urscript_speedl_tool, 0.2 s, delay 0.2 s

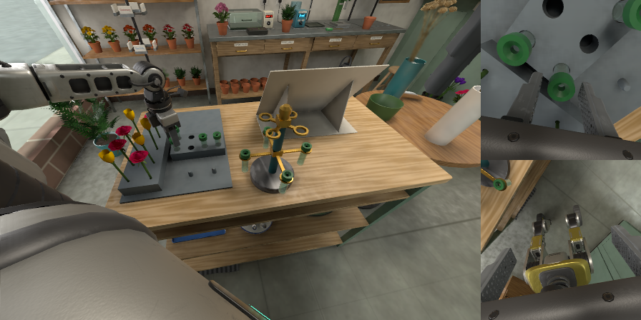R 227 62 122, 0 100 0, 87 0 -50, 110. L -232 390 449, -1 100 1, 64 1 -77, 43. Base. Head 30 48. Camera 485, 0 74 67, 100 0 0

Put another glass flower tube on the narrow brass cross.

speedl(in_tool([0.000, 0.000, 0.000, 0.00, 0.00, 0.00]), a=5) # right
rq_move(0) # right
speedl(in_tool([0.000, 0.000, 0.000, 0.00, 0.00, 0.00]), a=5) # left
rq_move(249) # left
set_base([0.000, 0.000, 0.00])
set_head([0.00, 0.00])
